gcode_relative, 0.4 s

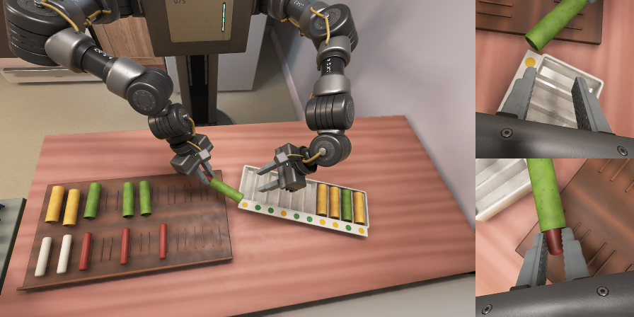R 642 -54 89, 34 36 -87, 73 -68 0, 17. L 694 90 126, -9 -57 -82, -99 17 0, 41. Base. Camera 932 -93 725, -46 19 -87, 21 97 10

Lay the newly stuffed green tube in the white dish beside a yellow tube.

T1 G91 G1 X24.0 Y36.0 Z2.9 A-0.1 B-0.2 C23.6 S14.7
